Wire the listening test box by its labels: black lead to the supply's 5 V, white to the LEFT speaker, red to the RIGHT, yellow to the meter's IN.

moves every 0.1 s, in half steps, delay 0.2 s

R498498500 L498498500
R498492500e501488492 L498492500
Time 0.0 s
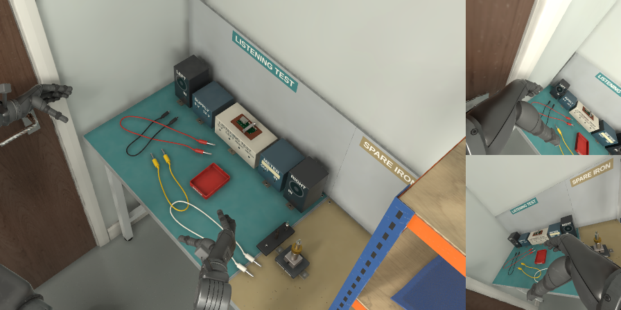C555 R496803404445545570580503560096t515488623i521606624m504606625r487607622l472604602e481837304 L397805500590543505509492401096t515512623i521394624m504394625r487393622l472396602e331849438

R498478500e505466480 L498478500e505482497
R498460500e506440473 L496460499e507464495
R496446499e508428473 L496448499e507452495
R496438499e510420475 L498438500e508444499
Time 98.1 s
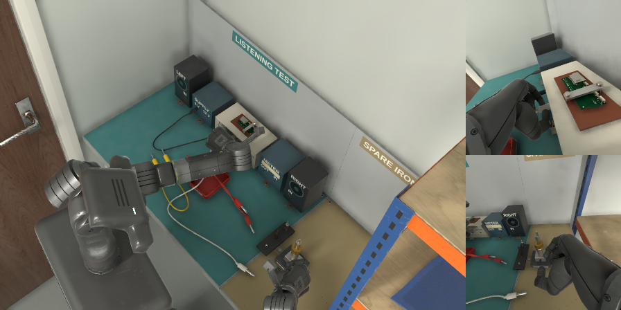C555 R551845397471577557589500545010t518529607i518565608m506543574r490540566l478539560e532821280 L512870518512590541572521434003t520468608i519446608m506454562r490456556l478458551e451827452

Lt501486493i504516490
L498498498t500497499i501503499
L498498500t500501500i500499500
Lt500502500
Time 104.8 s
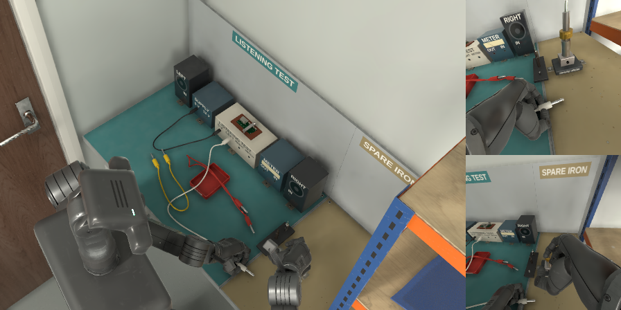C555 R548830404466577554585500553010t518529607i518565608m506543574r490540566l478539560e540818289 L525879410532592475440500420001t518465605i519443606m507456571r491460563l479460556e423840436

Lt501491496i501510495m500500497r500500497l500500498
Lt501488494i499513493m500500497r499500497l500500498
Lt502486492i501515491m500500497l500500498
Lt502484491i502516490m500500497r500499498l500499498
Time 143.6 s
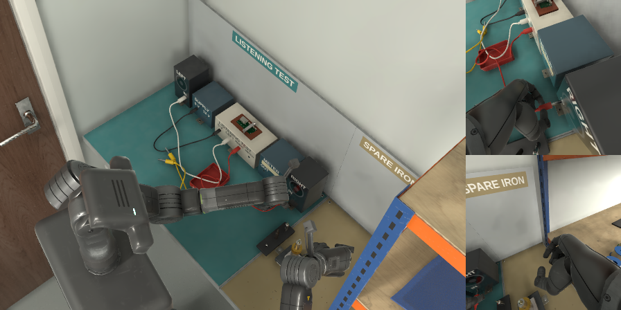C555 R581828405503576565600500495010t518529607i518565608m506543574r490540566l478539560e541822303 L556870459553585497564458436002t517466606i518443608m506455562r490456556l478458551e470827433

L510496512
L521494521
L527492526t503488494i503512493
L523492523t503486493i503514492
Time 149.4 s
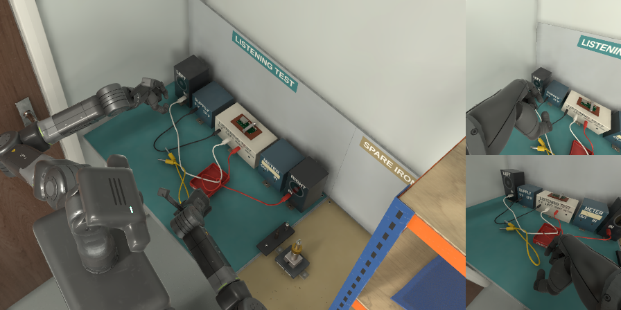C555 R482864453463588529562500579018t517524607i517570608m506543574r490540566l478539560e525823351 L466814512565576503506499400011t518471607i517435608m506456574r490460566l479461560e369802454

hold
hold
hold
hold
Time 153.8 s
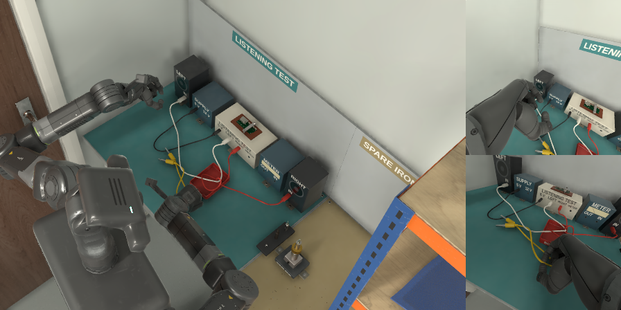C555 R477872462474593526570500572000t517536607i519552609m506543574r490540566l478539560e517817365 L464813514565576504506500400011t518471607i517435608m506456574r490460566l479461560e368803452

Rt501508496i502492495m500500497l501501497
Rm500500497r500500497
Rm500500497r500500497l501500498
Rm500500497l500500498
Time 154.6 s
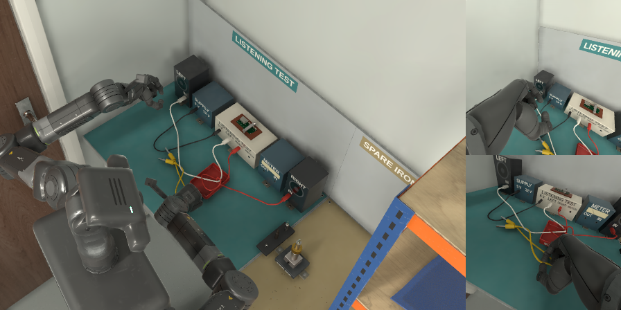C555 R477871463474592528570498572000t518537606i519551608m507543567r490540560l479540554e517817365 L464813514565576504506500400011t518471607i517435608m506456574r490460566l479461560e368803452

R502430541535494493500r500501498l500501498e492508497
R505422549537486495500m500501498r500501498l500501498
R506416555536474501500
R508414560534466505500m500501499r499501499
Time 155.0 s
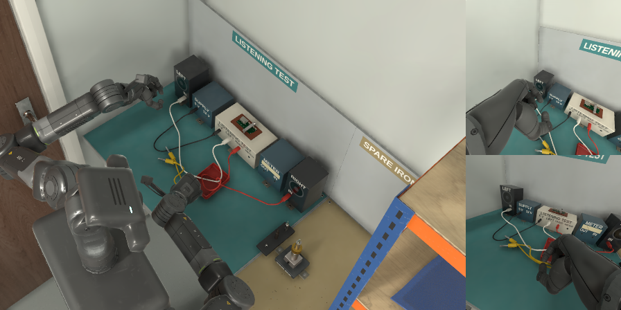C555 R477860470478586545567480571000t518537606i519550608m507543564r490541557l478541552e514820363 L464813514565576504506500400011t518471607i517435608m506456574r490460566l479461560e368803452

R509416562531460507500r499502499e535456521
R509416562531458508500e534446527
R510414558531460508500e528442532
R509410552529464508500
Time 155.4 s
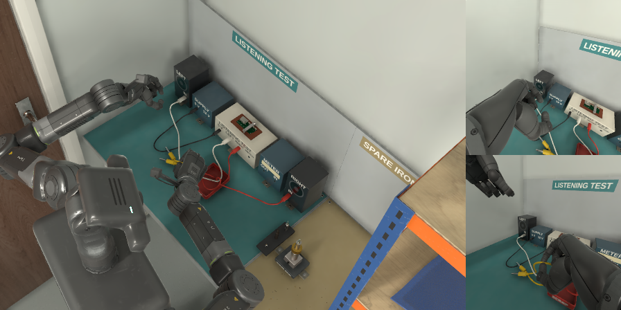C555 R478841484461573557548463580000t518537606i519551608m507545563r490543556l478542551e522812366 L464813514565576504506500400011t518471607i517435608m506456574r490460566l479461560e368803452

R506404543527470506500
R505400535526476504500
R505396525526484502500
R506394515524490501500
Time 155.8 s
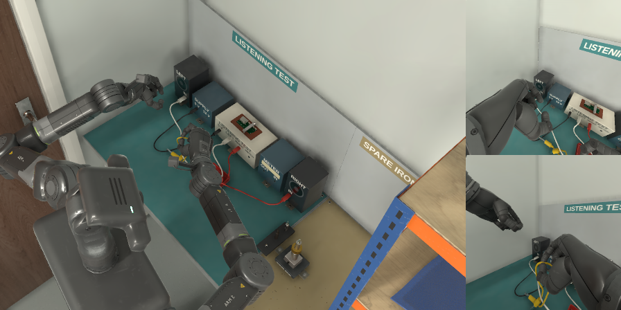C555 R479826492448562559534452581000t518537606i519551608m507545563r490543556l478542551e525804371 L464813514565576504506500400011t518471607i517435608m506456574r490460566l479461560e368803452

R505398505520496499500
R504400499518500499500
R505412497516502498500
R503424496514502500500e505482505
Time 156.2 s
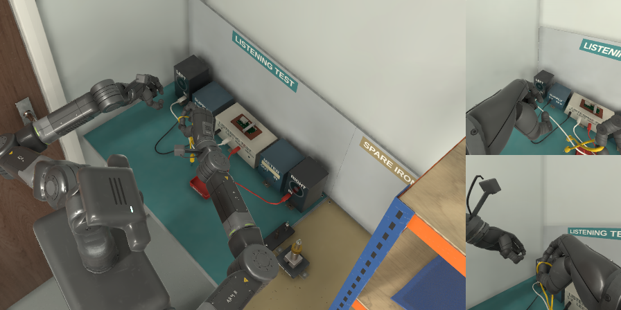C555 R479805496444553564529440575000t518537606i519551608m507545563r490543556l478542551e527797373 L464813514565576504506500400011t518471607i517435608m506456574r490460566l479461560e368803452

R502442498510502499500e503482507
R500454498508502499500
R500474498
R500486498502500500500
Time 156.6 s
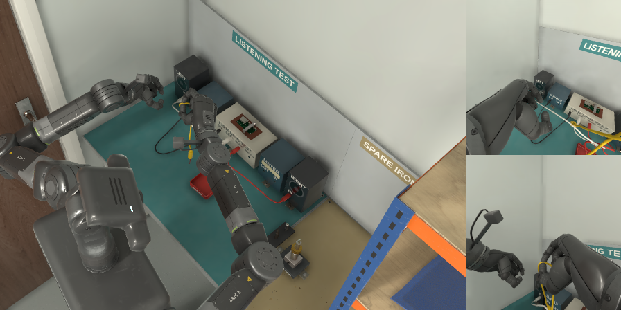C555 R480792496445547569529434569000t518537606i519550608m507545563r490543556l478542551e529793373 L464813514565576504506500400011t518471607i517435608m506456574r490460566l479461560e368803452

R502496498
hold
hold
hold
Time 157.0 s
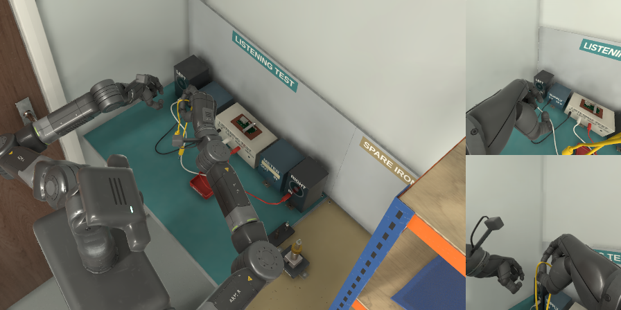C555 R480789496445546570529433568000t518537606i519550608m507545563r490543556l478542551e529793374 L464813514565576504506500400011t518471607i517435608m507456574r490460566l479461560e368803452

hold
hold
hold
hold
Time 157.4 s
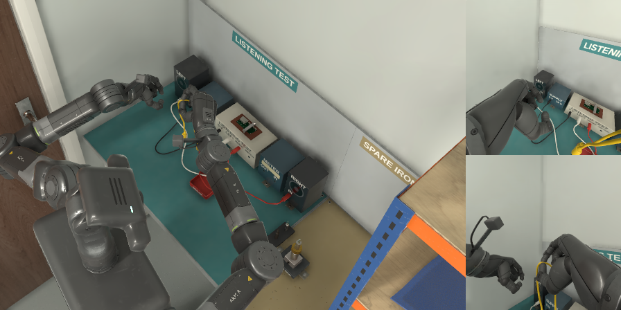C555 R480789496445546570529433568000t518537606i519550608m507545563r490543556l478542551e529793374 L464813514565576504506500400011t518471607i517435608m506456574r490460566l479461560e368803452

hold
hold
hold
hold
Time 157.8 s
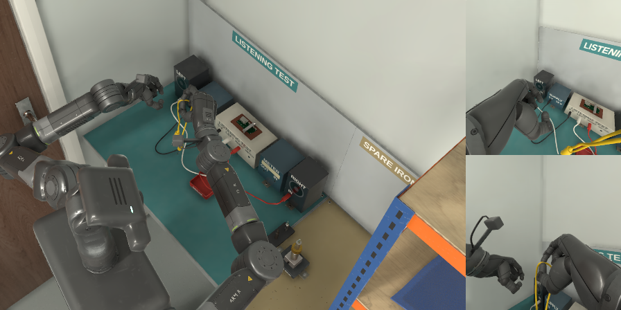C555 R480789496445546570529433568000t518537606i519550608m507545563r490543556l478542551e529793374 L464813514565576504506500400011t518471607i517435608m506456574r490460566l479461560e368803452

hold
hold
hold
hold
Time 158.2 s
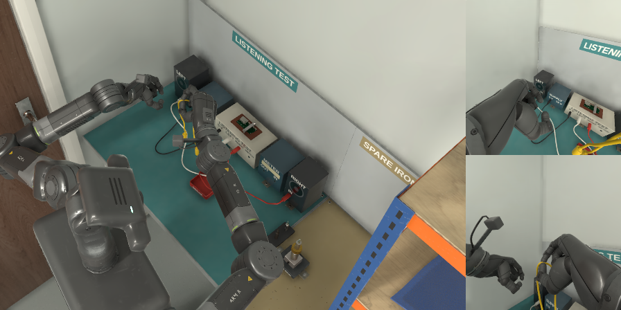C555 R480789496445546570529433568000t518537606i519550608m507545563r490543556l478542551e529793374 L464813514565576504506500400011t518471607i517435608m506456574r490460566l479461560e368803452

hold
hold
hold
hold
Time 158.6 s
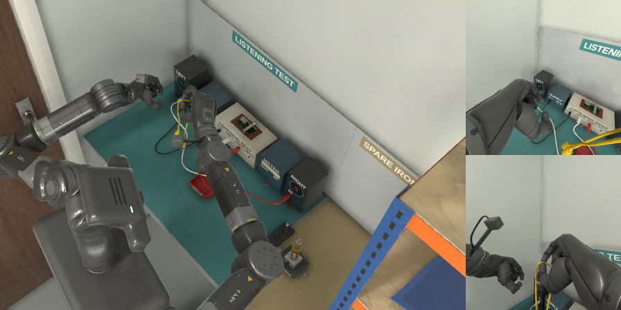C555 R480789496445546570529433568000t518537606i519550608m507545563r490543556l478542551e529793374 L464813514565576504506500400011t518471607i517435608m506456574r490460566l479461560e368803452

hold
hold
hold
hold
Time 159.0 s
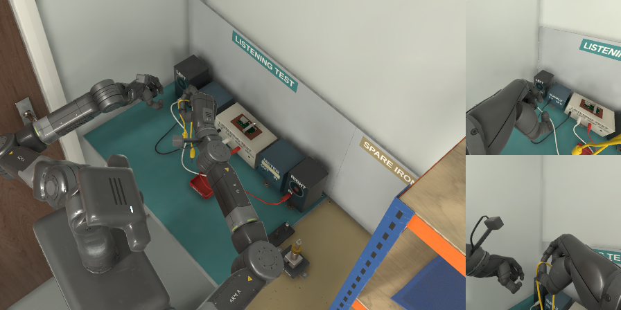C555 R480789496445546570529433568000t518537606i519550608m507545563r490543556l478542551e529793374 L464813514565576504506500400011t518471607i517435608m506456574r490460566l479461560e368803452

hold
hold
hold
hold
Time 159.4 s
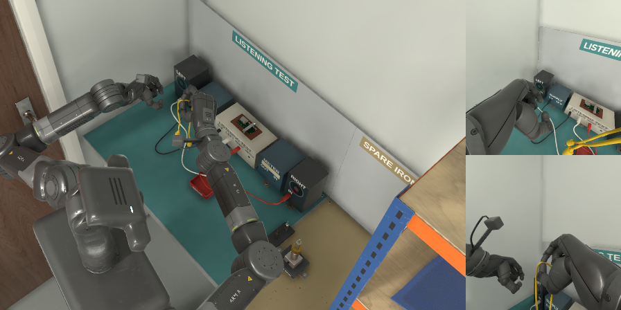C555 R480789496445546570529433568000t518537606i519550608m507545563r490543556l478542551e529793374 L464813514565576504506500400011t518471607i517435608m506456574r490460566l479461560e368803452

hold
hold
hold
hold
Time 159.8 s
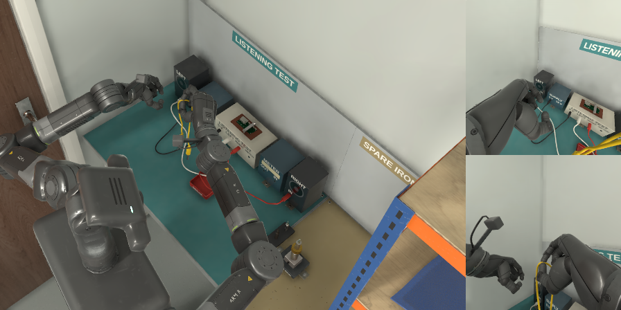C555 R480789496445546570529433568000t518537606i519550608m507545563r490543556l478542551e529793374 L464813514565576504506500400011t518471607i517435608m506456574r490460566l479461560e368803452

hold
hold
hold
hold
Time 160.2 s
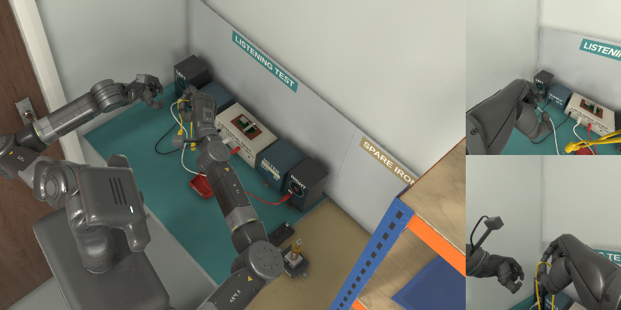C555 R480789496445546570529433568000t518537606i519550608m507545563r490543556l478542551e529793374 L464813514565576504506500400011t518471607i517435608m506456574r490460566l479461560e368803452

hold
hold
hold
hold
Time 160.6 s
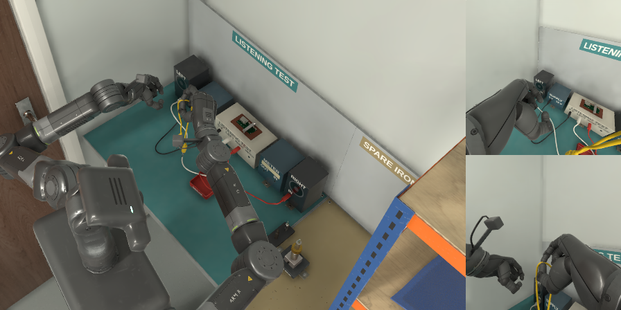C555 R480789496445546570529433568000t518537606i519550608m507545563r490543556l478542551e529793374 L464813514565576504506500400011t518471607i517435608m506456574r490460566l479461560e368803452

hold
hold
hold
hold
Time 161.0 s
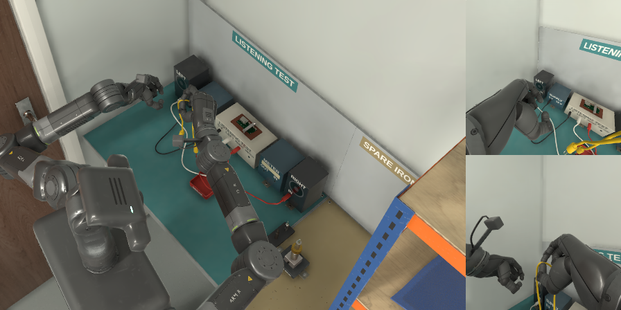C555 R480789496445546570529433568000t518537606i519550608m507545563r490543556l478542551e529793374 L464813514565576504506500400011t518471607i517435608m506456574r490460566l479461560e368803452

hold
hold
hold
hold
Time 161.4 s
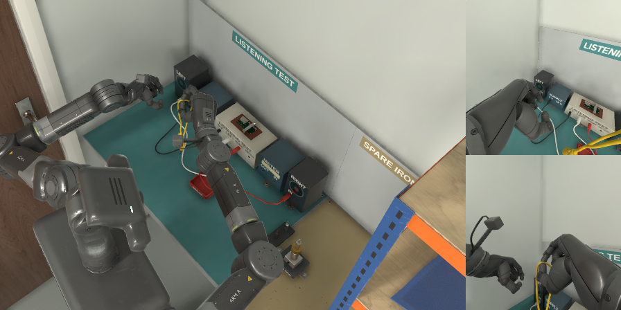C555 R480789496445546570529433568000t518537606i519550608m507545563r490543556l478542551e529793374 L464813514565576504506500400011t518471607i517435608m506456574r490460566l479461560e368803452

hold
hold
hold
hold
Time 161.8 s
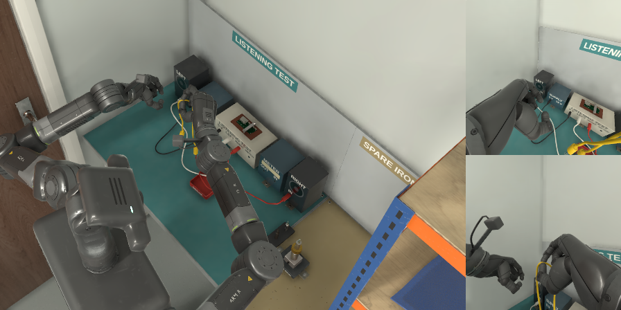C555 R480789496445546570529433568000t518537606i519550608m507545563r490543556l478542551e529793374 L464813514565576504506500400011t518471607i517435608m506456574r490460566l479461560e368803452

hold
hold
hold
hold
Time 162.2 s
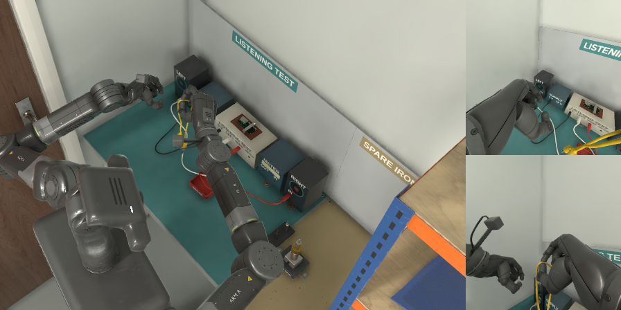C555 R480789496445546570529433568000t518537606i519550608m507545563r490543556l478542551e529793374 L464813514565576504506500400011t518471607i517435608m506456574r490460566l479461560e368803452

hold
hold
hold
hold
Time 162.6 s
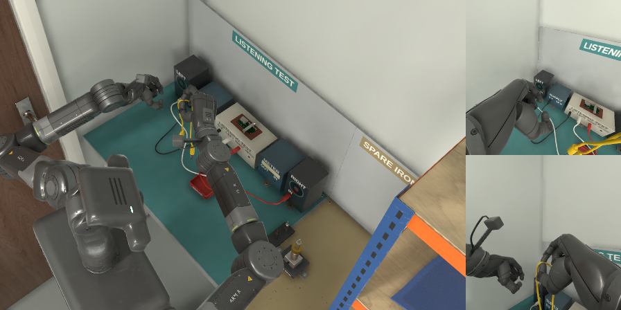C555 R480789496445546570529433568000t518537606i519550608m507545563r490543556l478542551e529793374 L464813514565576504506500400011t518471607i517435608m506456574r490460566l479461560e368803452

hold
hold
hold
hold
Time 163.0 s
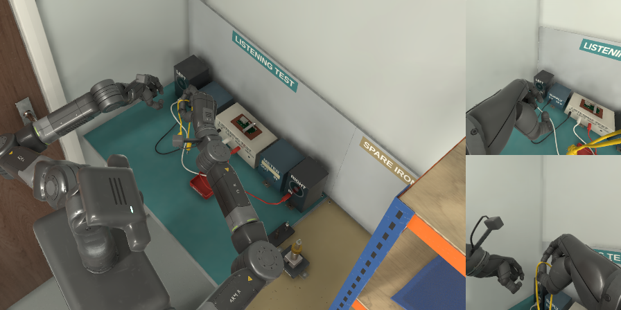C555 R480789496445546570529433568000t518537606i519550608m507545563r490543556l478542551e529793374 L464813514565576504506500400011t518471607i517435608m506456574r490460566l479461560e368803452

hold
hold
hold
hold
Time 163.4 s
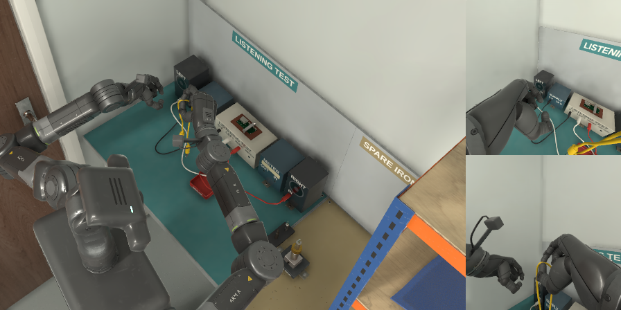C555 R480789496445546570529433568000t518537606i519550608m507545563r490543556l478542551e529793374 L464813514565576504506500400011t518471607i517435608m507456574r490460566l479461560e368803452

hold
hold
hold
hold
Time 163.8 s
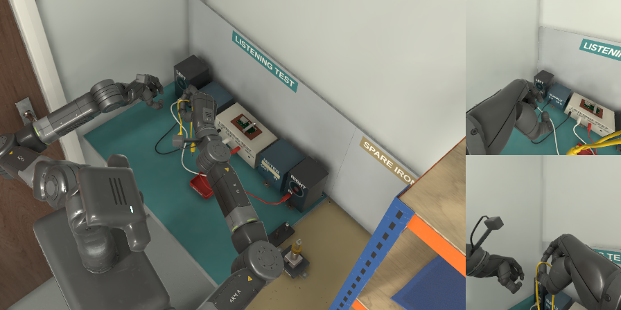C555 R480789496445546570529433568000t518537606i519550608m507545563r490543556l478542551e529793374 L464813514565576504506500400011t518471607i517435608m506456574r490460566l479461560e368803452

hold
hold
hold
hold
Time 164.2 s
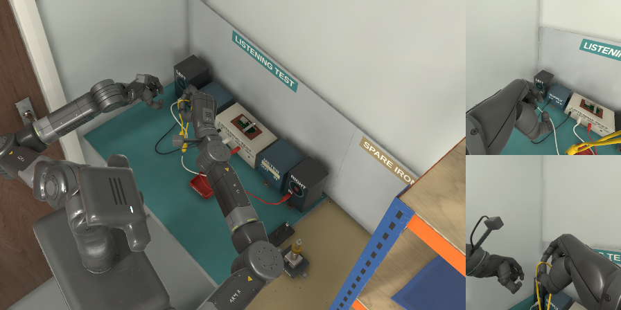C555 R480789496445546570529433568000t518537606i519550608m507545563r490543556l478542551e529793374 L464813514565576504506500400011t518471607i517435608m506456574r490460566l479461560e368803452

hold
hold
hold
hold
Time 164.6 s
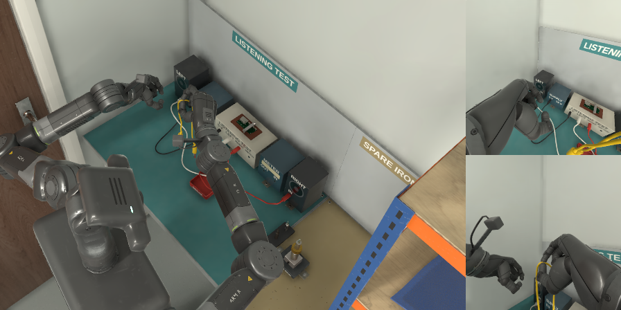C555 R480789496445546570529433568000t518537606i519550608m507545563r490543556l478542551e529793374 L464813514565576504506500400011t518471607i517435608m506456574r490460566l479461560e368803452

hold
hold
hold
hold
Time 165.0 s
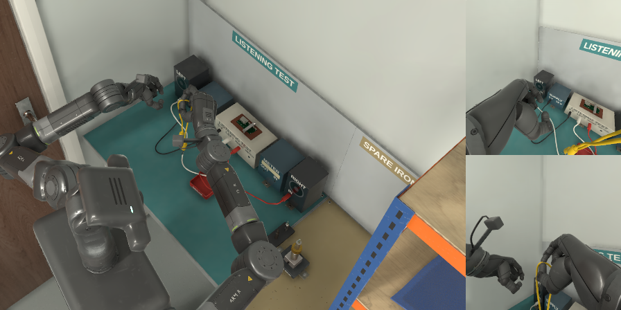C555 R480789496445546570529433568000t518537606i519550608m507545563r490543556l478542551e529793374 L464813514565576504506500400011t518471607i517435608m506456574r490460566l479461560e368803452

hold
hold
hold
hold
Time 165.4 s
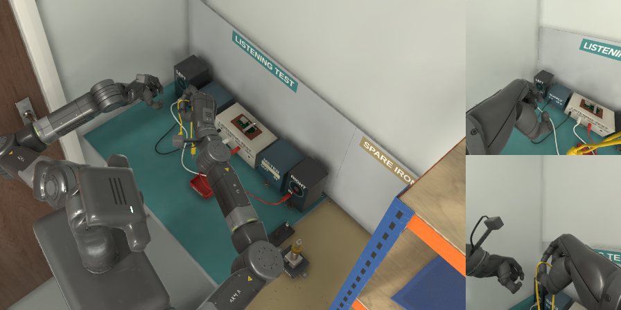C555 R480789496445546570529433568000t518537606i519550608m507545563r490543556l478542551e529793374 L464813514565576504506500400011t518471607i517435608m507456574r490460566l479461560e368803452

hold
hold
hold
hold
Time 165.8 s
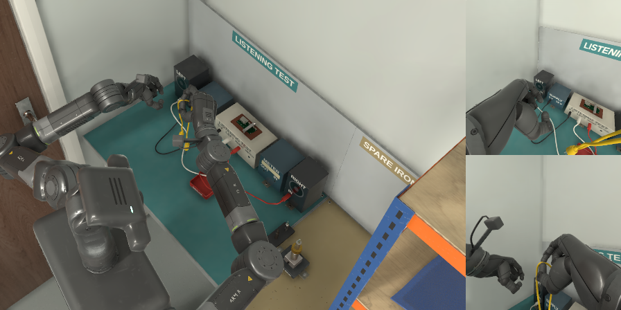C555 R480789496445546570529433568000t518537606i519550608m507545563r490543556l478542551e529793374 L464813514565576504506500400011t518471607i517435608m506456574r490460566l479461560e368803452

hold
hold
hold
hold
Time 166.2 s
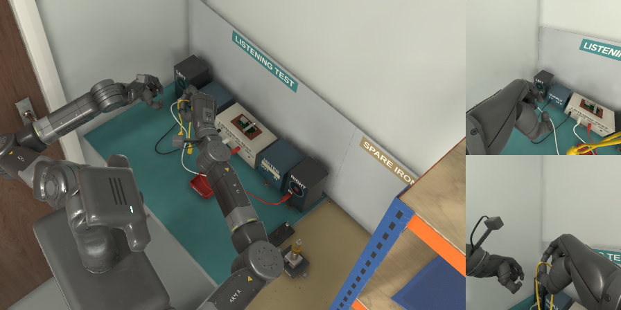C555 R480789496445546570529433568000t518537606i519550608m507545563r490543556l478542551e529793374 L464813514565576504506500400011t518471607i517435608m506456574r490460566l479461560e368803452

hold
hold
hold
hold
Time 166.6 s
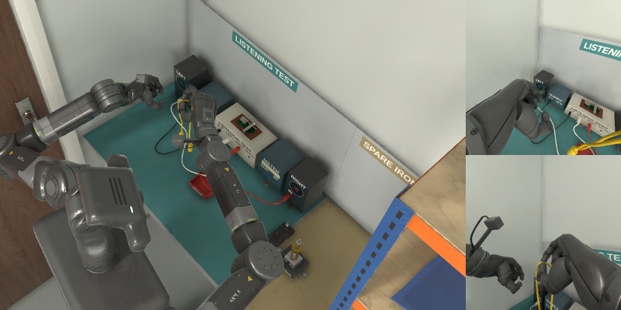C555 R480789496445546570529433568000t518537606i519550608m507545563r490543556l478542551e529793374 L464813514565576504506500400011t518471607i517435608m506456574r490460566l479461560e368803452

hold
hold
hold
hold
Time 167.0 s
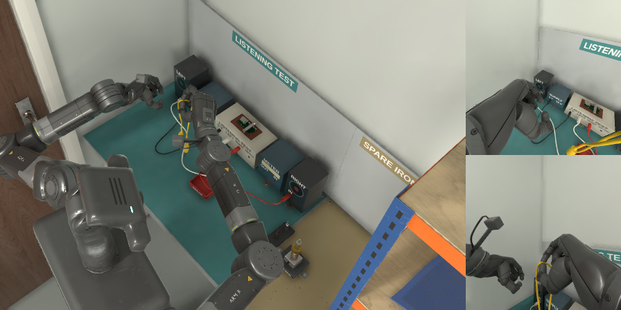C555 R480789496445546570529433568000t518537606i519550608m507545563r490543556l478542551e529793374 L464813514565576504506500400011t518471607i517435608m506456574r490460566l479461560e368803452

hold
hold
hold
hold
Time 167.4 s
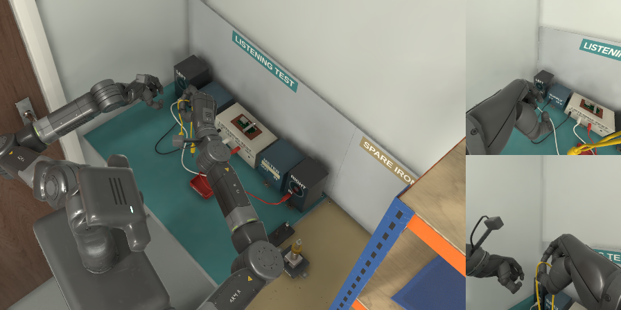C555 R480789496445546570529433568000t518537606i519550608m507545563r490543556l478542551e529793374 L464813514565576504506500400011t518471607i517435608m506456574r490460566l479461560e368803452

hold
hold
hold
hold
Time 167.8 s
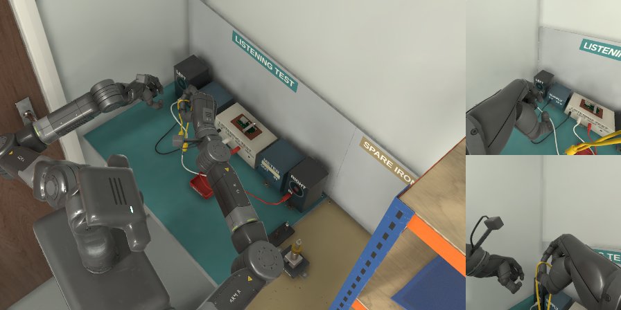C555 R480789496445546570529433568000t518537606i519550608m507545563r490543556l478542551e529793374 L464813514565576504506500400011t518471607i517435608m507456574r490460566l479461560e368803452

hold
hold
hold
hold
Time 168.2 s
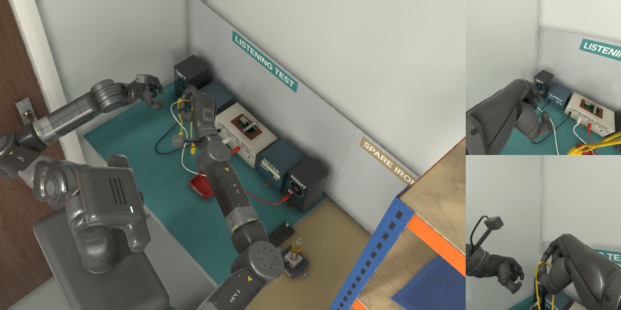C555 R480789496445546570529433568000t518537606i519550608m507545563r490543556l478542551e529793374 L464813514565576504506500400011t518471607i517435608m506456574r490460566l479461560e368803452

hold
hold
hold
hold
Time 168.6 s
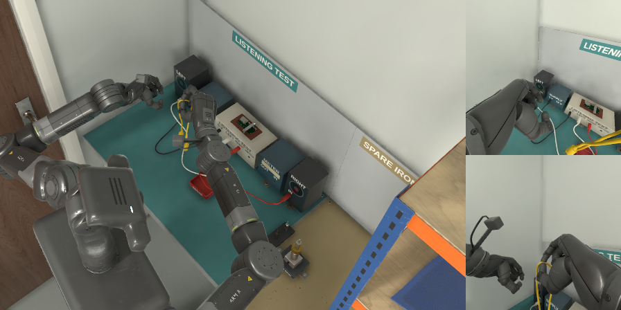C555 R480789496445546570529433568000t518537606i519550608m507545563r490543556l478542551e529793374 L464813514565576504506500400011t518471607i517435608m506456574r490460566l479461560e368803452

hold
hold
hold
hold
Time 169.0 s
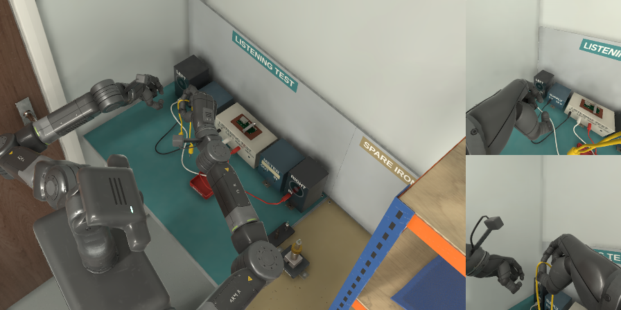C555 R480789496445546570529433568000t518537606i519550608m507545563r490543556l478542551e529793374 L464813514565576504506500400011t518471607i517435608m506456574r490460566l479461560e368803452

hold
hold
hold
hold
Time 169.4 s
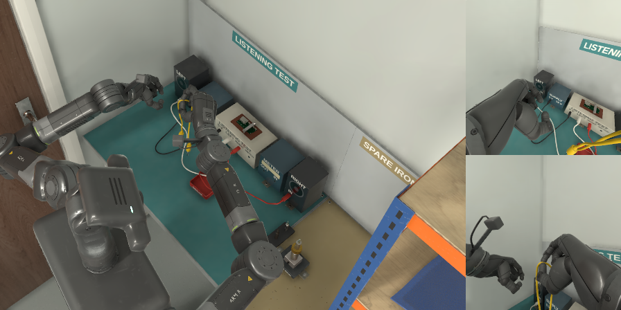C555 R480789496445546570529433568000t518537606i519550608m507545563r490543556l478542551e529793374 L464813514565576504506500400011t518471607i517435608m506456574r490460566l479461560e368803452

hold
hold
hold
hold
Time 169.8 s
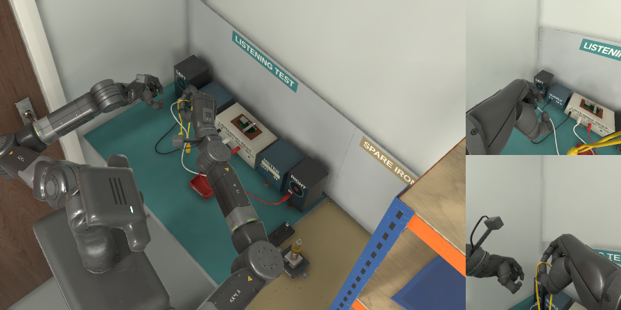C555 R480789496445546570529433568000t518537606i519550608m507545563r490543556l478542551e529793374 L464813514565576504506500400011t518471607i517435608m507456574r490460566l479461560e368803452

hold
hold
hold
hold
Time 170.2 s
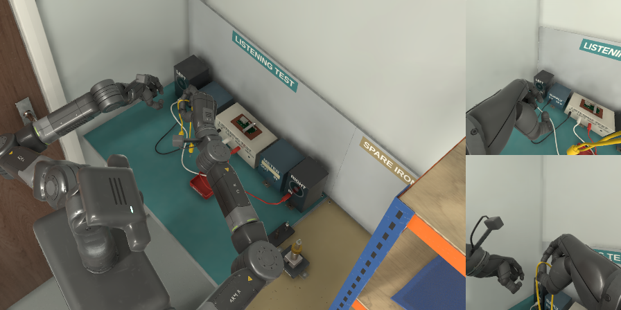C555 R480789496445546570529433568000t518537606i519550608m507545563r490543556l478542551e529793374 L464813514565576504506500400011t518471607i517435608m506456574r490460566l479461560e368803452

hold
hold
hold
hold
